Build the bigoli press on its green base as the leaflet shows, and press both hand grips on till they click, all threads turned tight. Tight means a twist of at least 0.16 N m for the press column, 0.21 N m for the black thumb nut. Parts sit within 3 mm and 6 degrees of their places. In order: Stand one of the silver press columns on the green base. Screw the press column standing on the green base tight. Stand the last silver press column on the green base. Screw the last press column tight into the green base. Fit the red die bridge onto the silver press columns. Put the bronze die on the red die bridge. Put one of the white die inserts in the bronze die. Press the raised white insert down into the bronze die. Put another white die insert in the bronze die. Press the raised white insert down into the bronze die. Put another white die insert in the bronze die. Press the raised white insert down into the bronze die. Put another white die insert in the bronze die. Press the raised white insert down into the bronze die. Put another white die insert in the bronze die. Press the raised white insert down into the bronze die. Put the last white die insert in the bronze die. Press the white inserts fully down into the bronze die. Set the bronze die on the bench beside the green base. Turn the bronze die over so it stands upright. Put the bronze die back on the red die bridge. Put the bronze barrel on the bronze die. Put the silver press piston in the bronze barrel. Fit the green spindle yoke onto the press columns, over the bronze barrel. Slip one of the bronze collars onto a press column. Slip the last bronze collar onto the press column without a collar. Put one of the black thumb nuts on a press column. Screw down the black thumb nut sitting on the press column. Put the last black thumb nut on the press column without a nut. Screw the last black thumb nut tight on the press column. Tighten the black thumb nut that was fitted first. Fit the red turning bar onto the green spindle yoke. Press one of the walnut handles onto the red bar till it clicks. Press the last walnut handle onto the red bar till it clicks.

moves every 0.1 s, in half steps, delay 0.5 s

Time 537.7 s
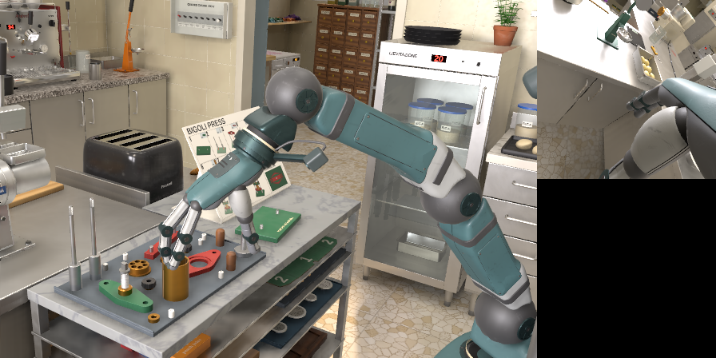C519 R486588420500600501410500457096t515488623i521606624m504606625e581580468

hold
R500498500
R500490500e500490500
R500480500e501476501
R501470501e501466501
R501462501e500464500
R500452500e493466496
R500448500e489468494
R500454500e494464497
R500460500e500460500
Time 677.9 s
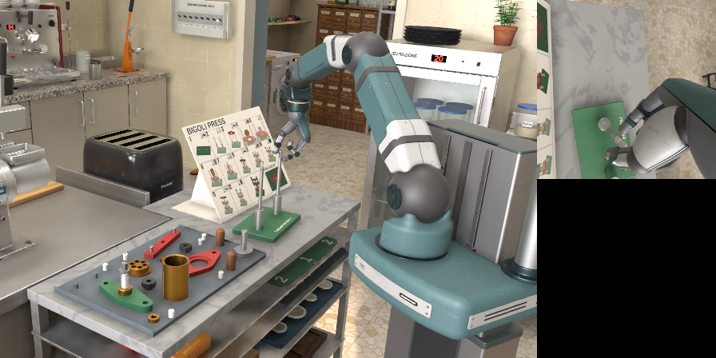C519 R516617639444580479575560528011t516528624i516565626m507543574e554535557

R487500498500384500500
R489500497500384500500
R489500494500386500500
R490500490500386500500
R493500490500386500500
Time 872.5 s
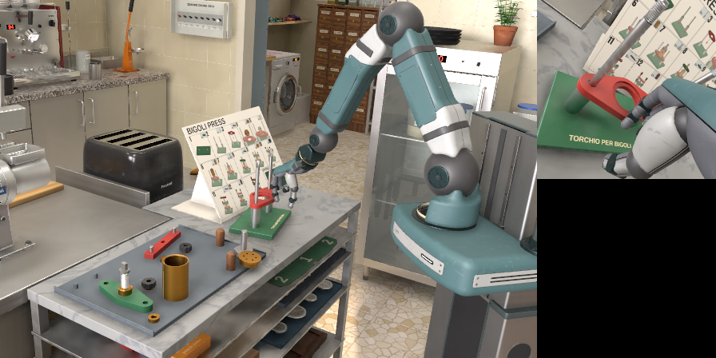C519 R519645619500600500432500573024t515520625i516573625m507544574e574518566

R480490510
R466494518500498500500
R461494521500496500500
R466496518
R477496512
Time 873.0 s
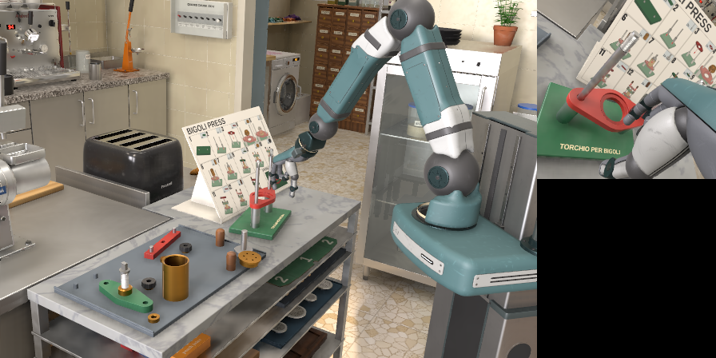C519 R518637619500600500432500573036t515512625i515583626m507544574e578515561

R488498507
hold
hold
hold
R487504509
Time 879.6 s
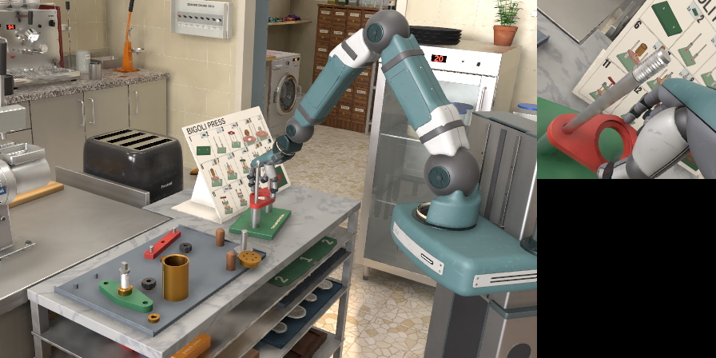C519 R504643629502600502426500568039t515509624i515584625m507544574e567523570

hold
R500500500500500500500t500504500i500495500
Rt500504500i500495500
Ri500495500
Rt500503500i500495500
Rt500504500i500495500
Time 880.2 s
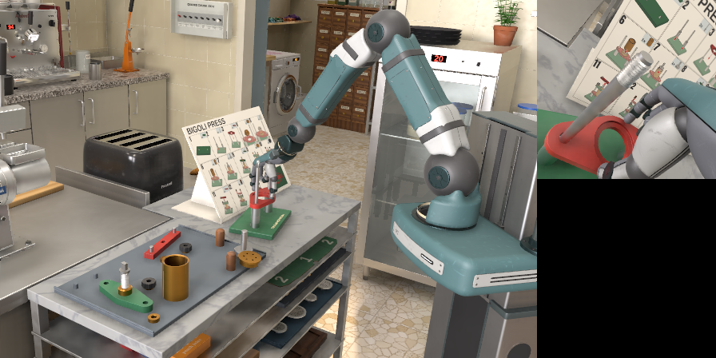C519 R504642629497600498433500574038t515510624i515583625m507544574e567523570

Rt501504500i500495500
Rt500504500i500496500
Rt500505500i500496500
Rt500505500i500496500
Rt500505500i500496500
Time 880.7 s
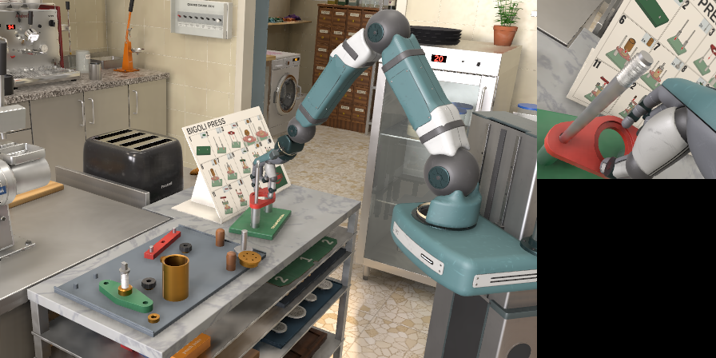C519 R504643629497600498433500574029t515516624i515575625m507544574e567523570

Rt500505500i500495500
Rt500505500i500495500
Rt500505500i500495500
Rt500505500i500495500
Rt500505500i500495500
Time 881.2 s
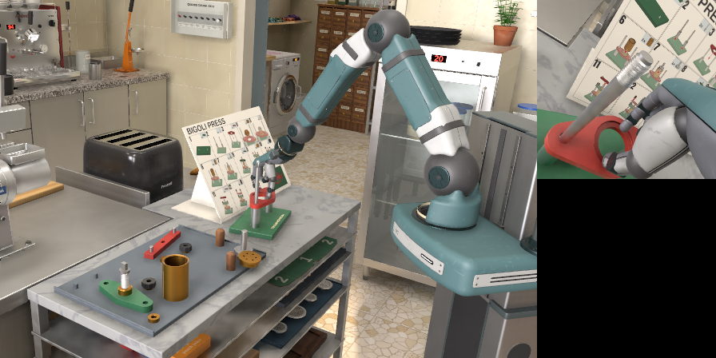C519 R504643629497600498433500574019t515522625i515568625m507544574e567523570

Rt500505500i501495500
Rt500505500i501495500
Rt500505500i501495500
Rt499505500i500495500
Rt499505500i500495500
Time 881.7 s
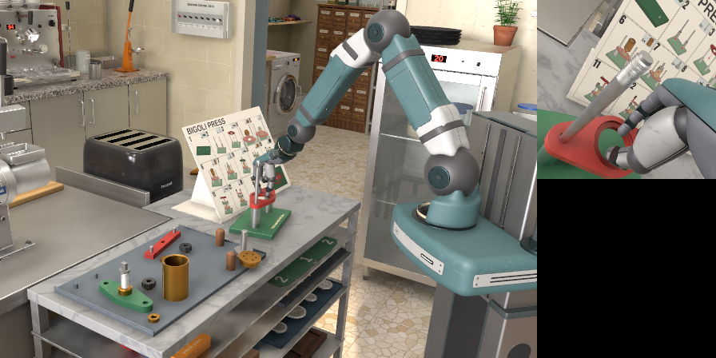C519 R504643629497600498433500574008t515529625i516561625m507544574e567523570

Rt500505500
hold
Rt501507498i501494498
Rt501505498i501497499m500500498
Rt500504499i500498500
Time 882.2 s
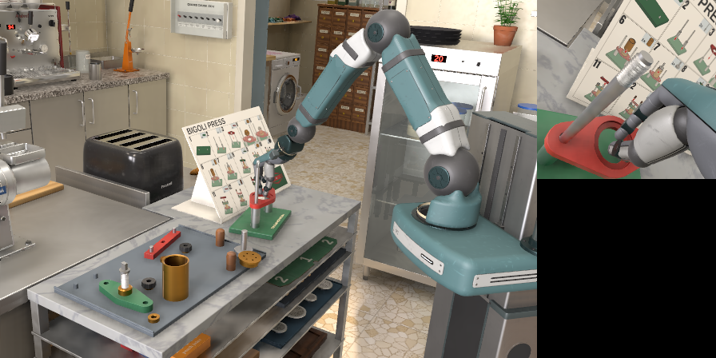C519 R504643629497600498433500574000t515537625i516554626m507544574e567523570

Ri499500500m500500499
Rt500506498i500497499
R500500500502496499500t501507498i501495498m500500499
R499500498504490495500m500500498
R499500498505488494500t501505498m500500497
R499500498507486492500i501496499
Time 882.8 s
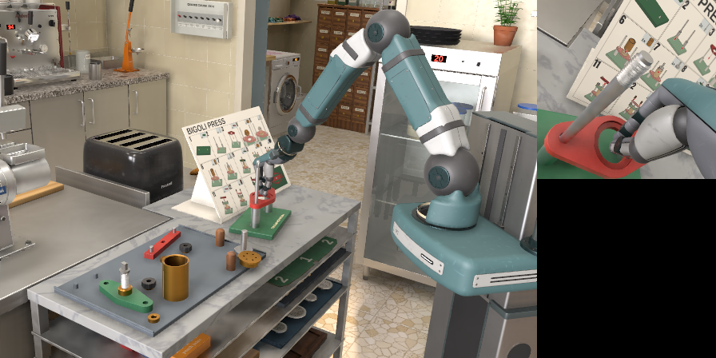C519 R504643629497600498433500574000t515539625i517550625m507544572e567523570

R499500498506490495500
R499500498503496498500m500500499
Rt501504499
R500500500500500500500
Rt500504499
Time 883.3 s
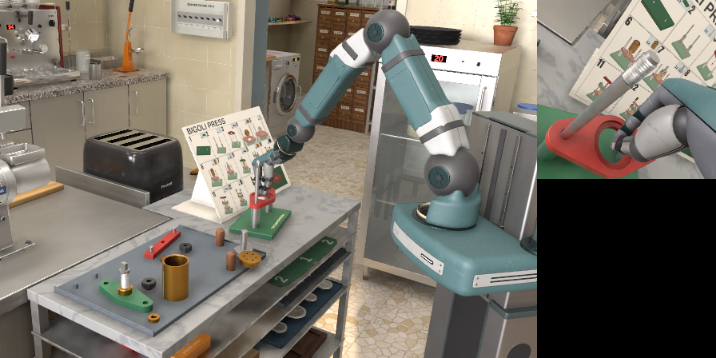C519 R504643629500600500429500570000t515541624i517552625m507544570e567523570

R500500500503496498500
R499500498506488495500
R499500498506490495500
hold
Ri501497499
R500500500499500498500t501504499
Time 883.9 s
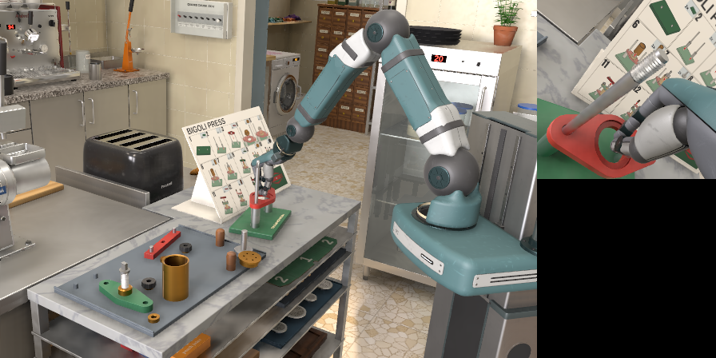C519 R504643629502600503426500567000t515541624i517552626m507544569e567523570

hold
R500500500500500500500t500503498
Rt500503498
hold
Rt500499500i500501500
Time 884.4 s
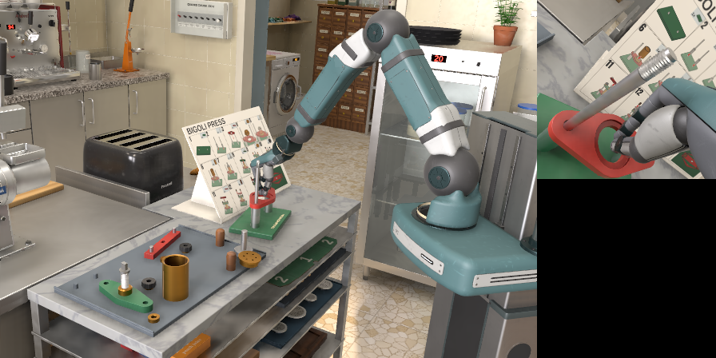C519 R504643629505600507422500562000t515541624i517552626m507544568e567523570

Rt500485501i498516502m500499503
Rt500472501i498530501m499499505
Rt500471500i498530499m499500505
Ri499519498m500500502
Rm500500501
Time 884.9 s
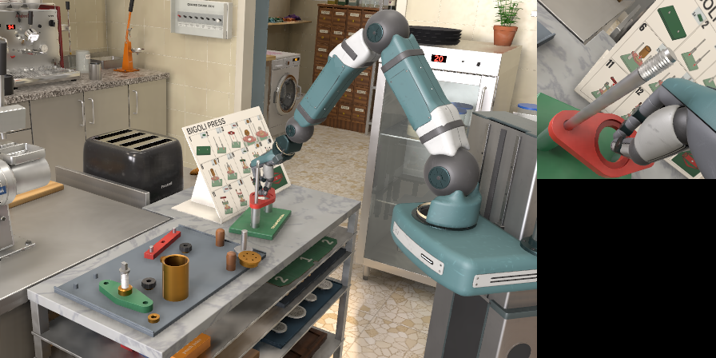C519 R504643629505600506422500562000t515540624i518552626m507544568e567523570

Rt500498500m500500501
hold
hold
Ri500499500
R500500500497504502500
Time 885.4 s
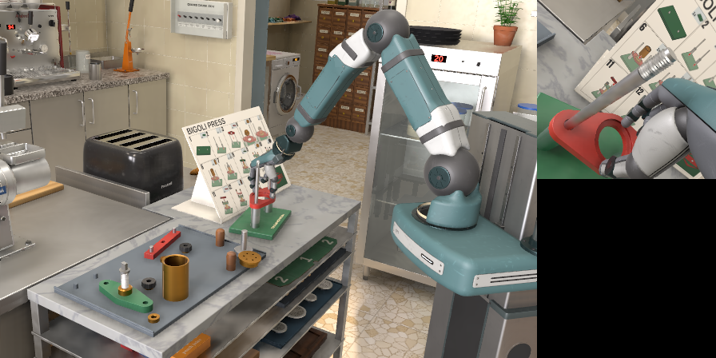C519 R504643628505600506422500562035t515511624i516580626m506543573e567523570

R501500502492512506500
R501500502492518509500
R501500502490520510500
R501500502493516508500
hold
hold
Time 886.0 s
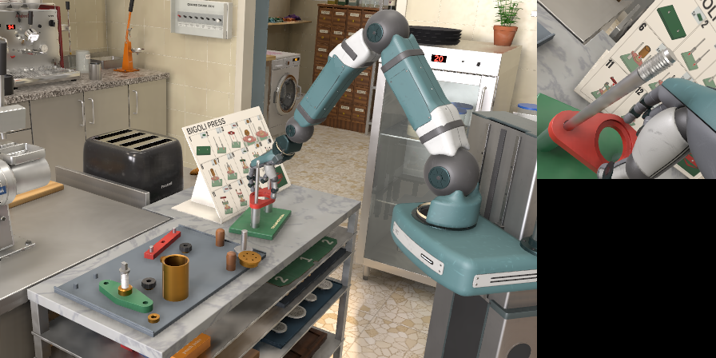C519 R504643628505600505423500563039t515509624i515584626m506543574e567523570

hold
Rt500504500i499496500
R500498500500500500500
Rt500504500i500495500
R500500500t500504500i500495500
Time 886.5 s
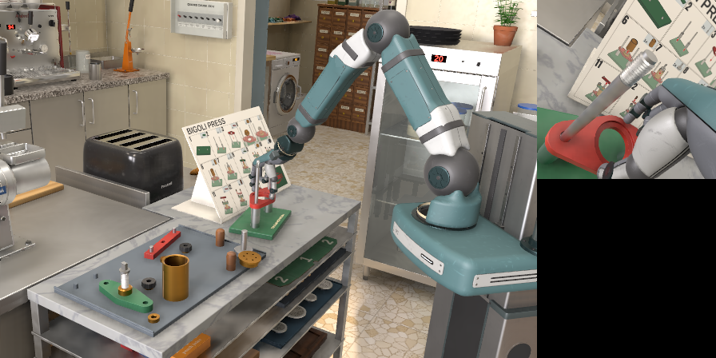C519 R504643629498600498432500573039t515509624i516584626m506543574e567523570

Ri500495500
Rt500504500i500494500
Rt500504500i500494500
Rt500504500i500494500
Rt500504500i500494500
Rt500504500i500494500
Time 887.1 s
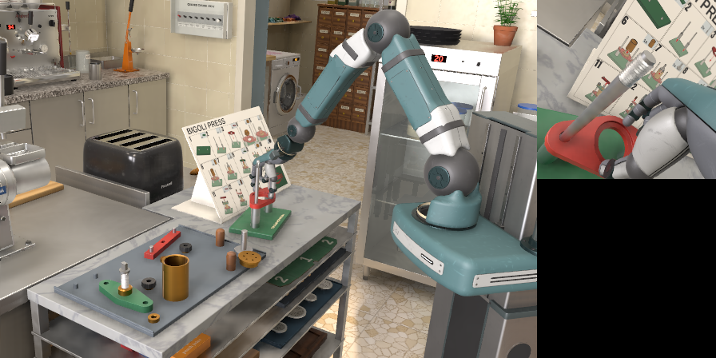C519 R504643629498600498432500573032t515514624i515578626m506543574e567523570

Rt500505500i500494500
Rt500505500i500494500
Rt500505500i500494500
Rt500505500i500493500
Rt500505500i501493500
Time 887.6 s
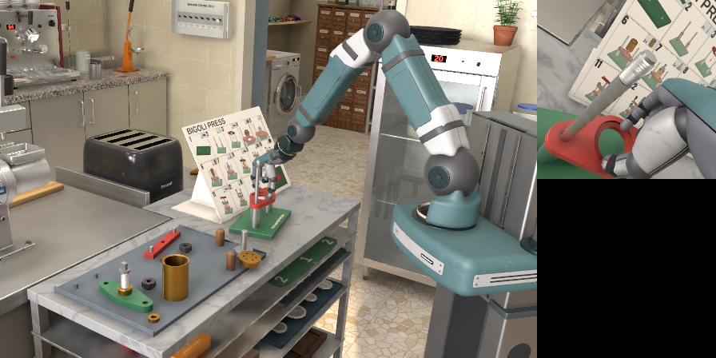C519 R504643629498600498432500573022t515519624i515570626m506543574e567523570

Rt500505500i501493500
Rt500505500i501493500
Rt500505500i501494499
Rt500505500
Rt500506500
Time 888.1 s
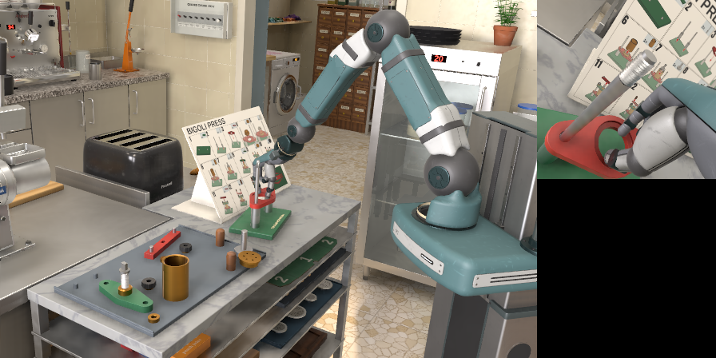C519 R504643629498600498432500573011t515526625i515561626m506543574e567523570

Rt500506500
Rt500506500
Rt500506499
Rt500504499i500498500
Rt501508497i501492497m500500498
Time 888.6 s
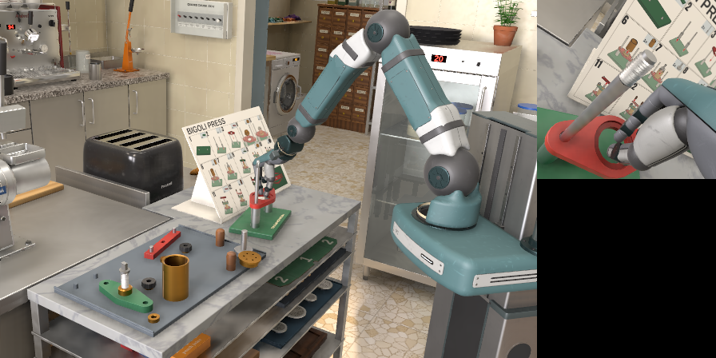C519 R504643629498600498432500573000t515533625i517551625m506543574e567523570

Rt500504498i500495498m500500497
Ri501495499m500500497
R500500500503496498500m500500497
R499500498505488494500m500500497
R499500498505488494500i501496499
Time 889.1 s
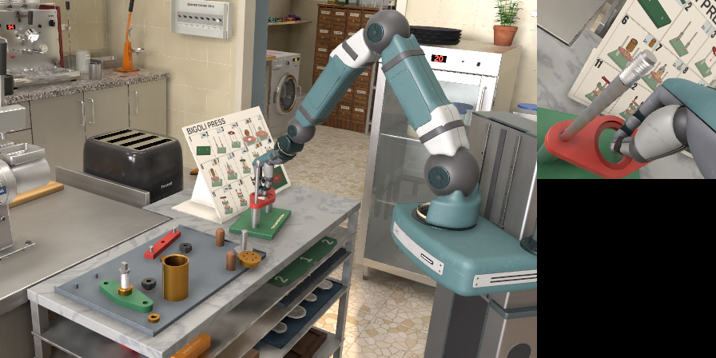C519 R504643629498600498432500573000t515540625i517552626m506543574e567523570

Rm500500498
R500500500502498499500
hold
Ri500497499
Rt501500500i499501500m500500501
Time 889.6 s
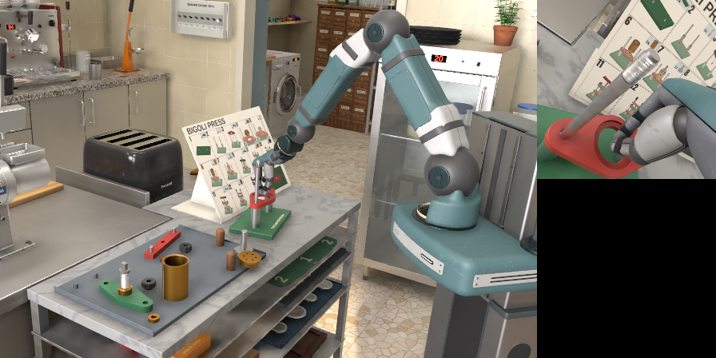C519 R504643629500600500429500570000t515540624i517551625m506544570e567523570

Rt500487501i498516502m500500503
Rt500474500i498531501m500500505
Rt500473500i498534500m500500505
Ri500521497
Ri500511498
Ri500508499
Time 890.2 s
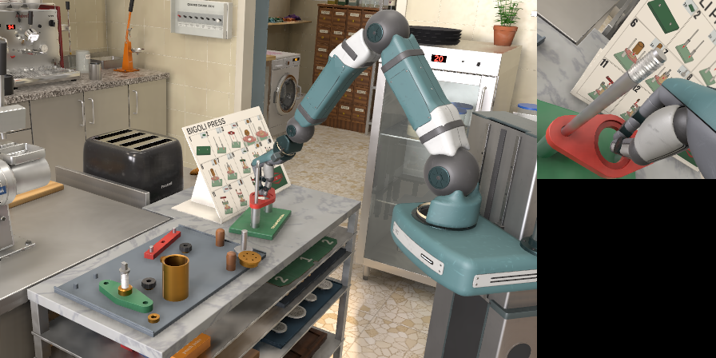C519 R504643629502600502427500568000t515539624i517551625m506544568e567523570

Ri500501500
hold
hold
hold
R500482500
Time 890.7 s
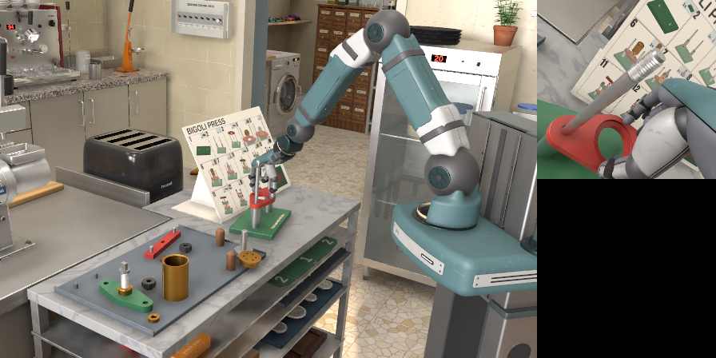C519 R504643629502600502427500568037t515511625i515583626m506543574e567523570

R502462499
R500438497
R499418498
R499404498
R499402496t500496500i500504500
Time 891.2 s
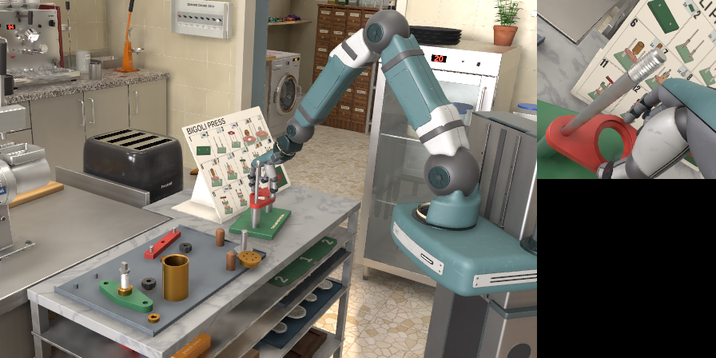C519 R504642629502600502427500568039t515509624i515584625m506543574e567523570

R499412481500498500500
R496426461501494502500
R494454435502490503500
R494484415502486503500
R493510406502484503500
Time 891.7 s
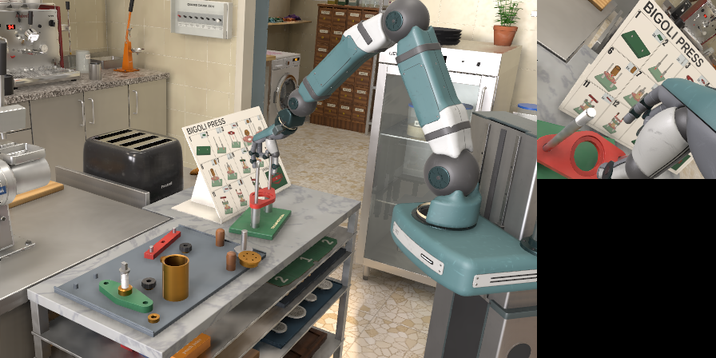C519 R504622628501600502427500568039t515509624i515584625m506543574e575516562

R490524403501484504500
R489530401501482504500
R490532398501482504500
R490530398501480504500
R489530401501480504500
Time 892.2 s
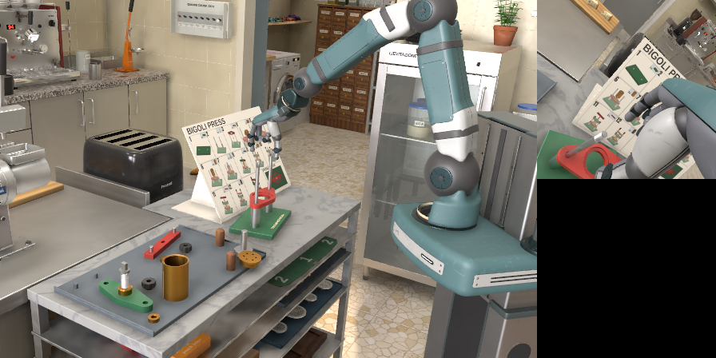C519 R503609613499600504421496561045t515506624i515588625m506543574e585510550

R489532401499480506500
R490538403499480506500
R490552413501480504500
R490568423501482504500
R493584443500488503500
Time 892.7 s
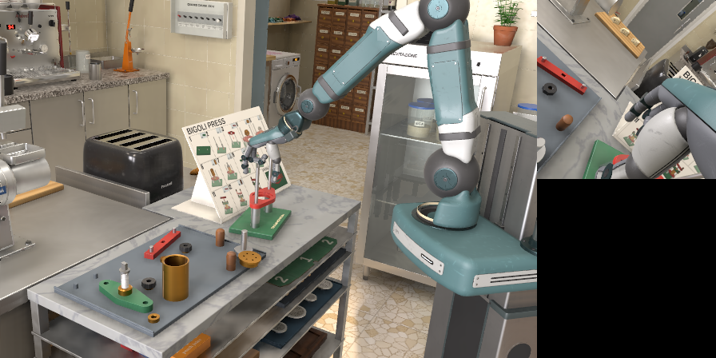C519 R500617587494600505412492546045t515506624i515588625m506543574e588508543

R496592464498492501500
R497590482
R500582493
R500560497
R499538498
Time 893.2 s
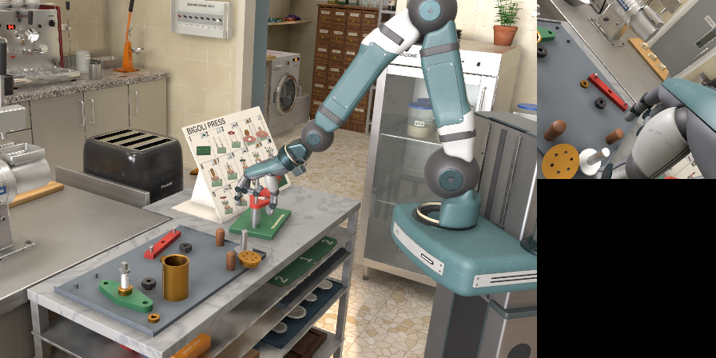C519 R498631564488599504405487530045t515506624i515588625m506543574e582509541

R500518500
hold
hold
hold
R499510498499500498500
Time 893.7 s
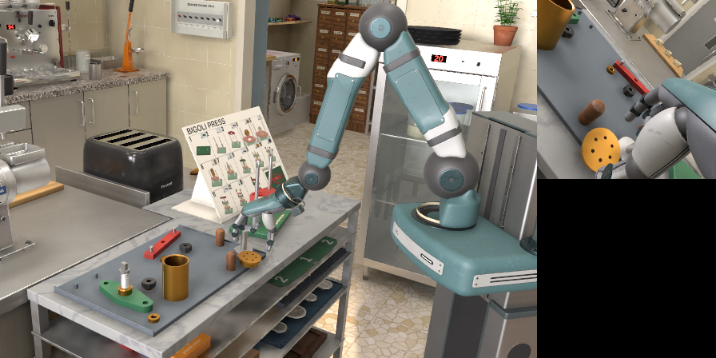C519 R498652561488599504405488528045t515506624i515588625m506543574e560519547

R499520498499500496500
R497526500
R497528500
R497524500500500500500
R498518501
R500510500
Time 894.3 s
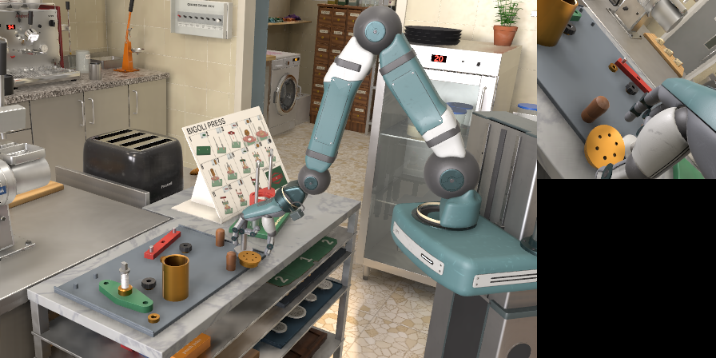C519 R498654561488599503405488528045t515506624i515588625m506543574e557521548

hold
hold
Rt500505500i500495500
hold
hold
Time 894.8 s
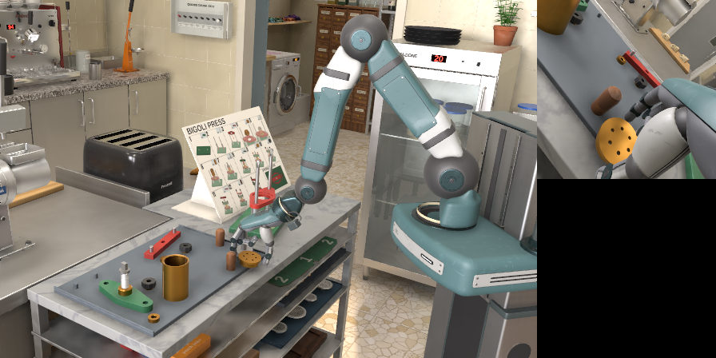C519 R497661561490599503404490528045t515506624i515588625m506543574e551526549

Rt500504500i500495500
Ri500495500
Rt500503500i500499500
Rt500499500i500499500
Rt500506499i500492499m500500499
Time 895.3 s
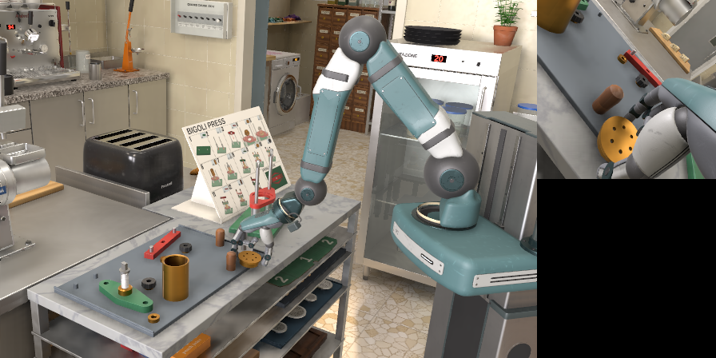C519 R497661561490599503404489528039t515510624i515584625m506543574e551526549

Rt501514498i501485498m500500497
Rt501518497i501482497
Rt501518498m500500497
Rt501520497i502482497m500500497
Rm500500497
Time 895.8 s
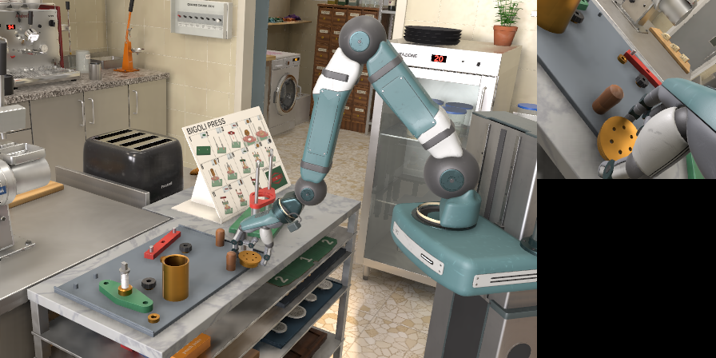C519 R497661561490599503404489528036t515511625i515581626m506543574e551526549

Rm500500497
Rm500500497
hold
Rm500500497
hold
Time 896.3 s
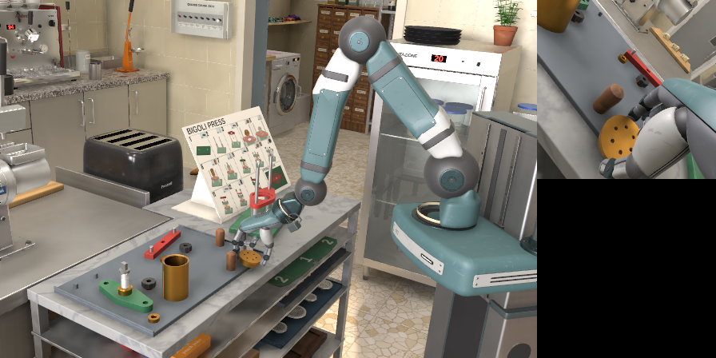C519 R497662561490599503404490528031t515514624i515577625m506544569e550526550

R500496500
Rm500501498
hold
hold
R500484500
R501466502
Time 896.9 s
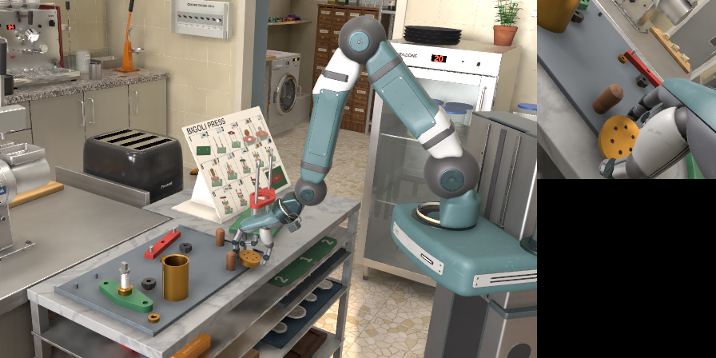C519 R497661561490599503404489528031t515514624i516577625m506544564e550526550

R502444503
R504428509500502500500
R512428526499508498500
R522440543498514497500
R531462562499518496500
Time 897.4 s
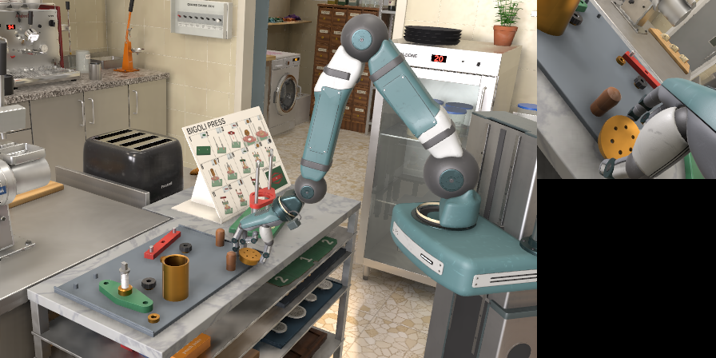C519 R497659561490599503404489528032t515514624i516577625m506545563e552525549

R536486576499522496500
R538504582499524496500
R539512583498524494500
R540516585498524494500
R541516586499524496500
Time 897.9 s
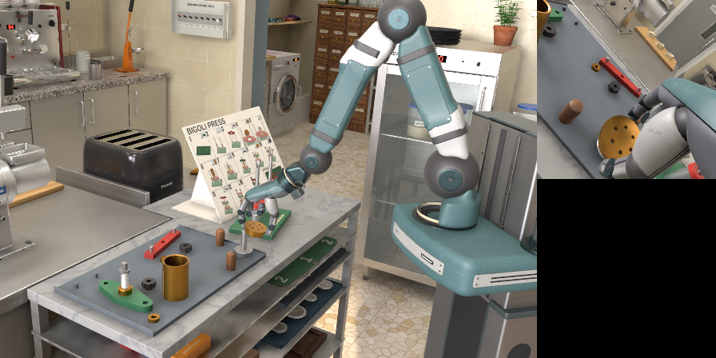C519 R501643568491600503407491535032t515514624i516577625m506545563e569514546

R543518585499524496500
R543516585499522496500
R543516585498522497500
R542516584498522497500
R542516584496522495500
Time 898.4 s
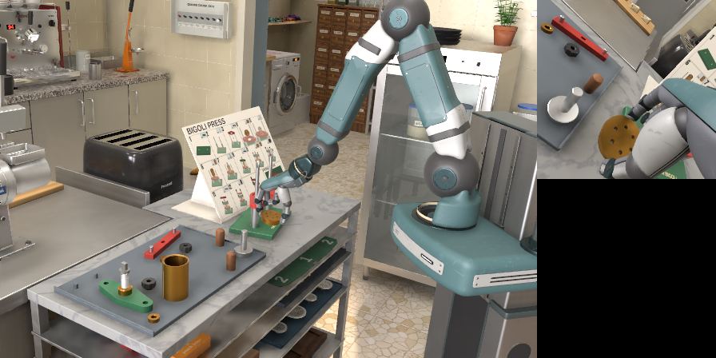C519 R511645589496600502416496555032t515514624i516577625m506545563e572514553

R543516585496522495500
R543516585498520497500
R543516585498520497500
R543516582498518497500
R543514582498518497500
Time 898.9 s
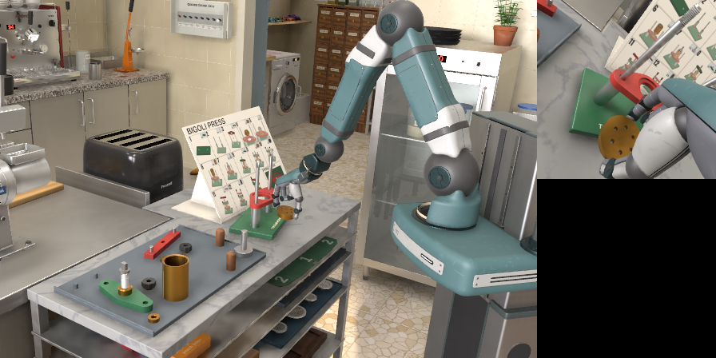C519 R522650611500600499430501571032t515514624i516577625m506545563e573518564

R543514582498518497500
R543516582496516498500
R542516581496516498500
R539514576496514498500
R533510562499512498500
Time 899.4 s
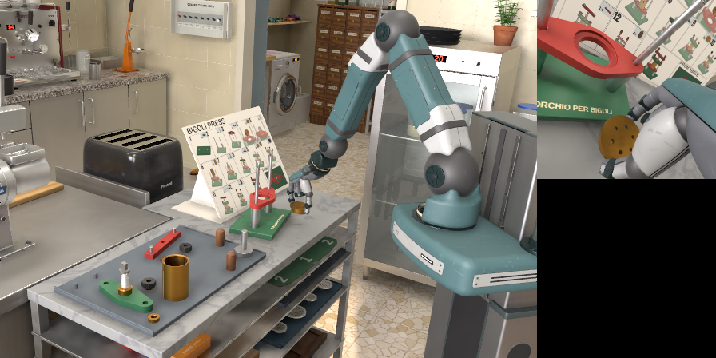C519 R532654633503600495444506583032t515514624i516577625m506545563e574523576

R527508547499508498500
R517512527
R508514511
hold
R501500502501502502500
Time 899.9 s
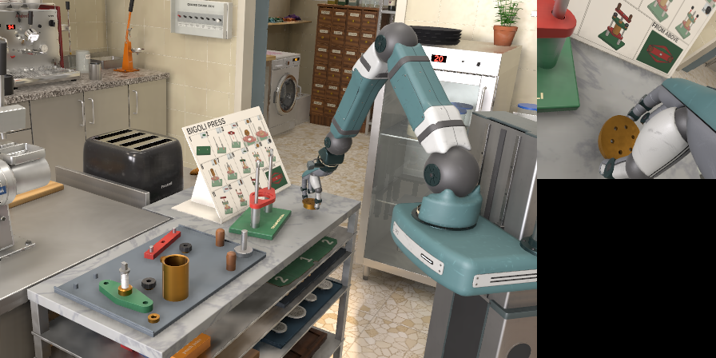C519 R543659654504599490458511590032t515514624i516577625m506545563e577531588

R500498500
R500498500500500500500
hold
R500498500
R500504500
